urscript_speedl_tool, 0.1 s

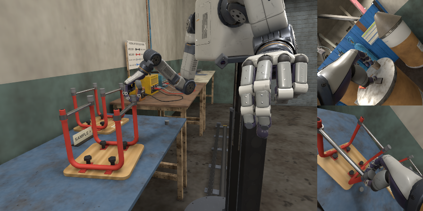R -135 201 941, -1 100 0, -99 -1 -10, 21, tips 15 27 124, 24 62 125, 6 63 124, -10 43 56, -22 42 51. L 136 97 252, -20 82 -53, 51 55 66, 40, tips 15 -19 124, 23 -74 126, 6 -75 125, -10 -40 66, -21 -39 60. Base. Camera 1201, -1 25 97, 100 4 0

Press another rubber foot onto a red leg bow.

speedl(in_tool([-0.001, -0.001, -0.046, 0.00, 0.00, 0.00]), a=5) # right
rq_move(239) # right
set_thumb([0.000, 0.000, 0.000]) # right
set_index([0.000, 0.000, 0.000]) # right
set_middle([0.000, 0.000, 0.000]) # right
set_ring([0.000, 0.000, 0.000]) # right
set_little([0.000, 0.000, 0.000]) # right
speedl(in_tool([0.000, 0.000, 0.000, 0.00, 0.00, 0.00]), a=5) # left
rq_move(147) # left
set_thumb([0.000, 0.000, 0.000]) # left
set_index([0.000, 0.000, 0.000]) # left
set_middle([0.000, 0.000, 0.000]) # left
set_ring([0.000, 0.000, 0.000]) # left
set_little([0.000, 0.000, 0.000]) # left
set_base([0.000, 0.000, 0.00])
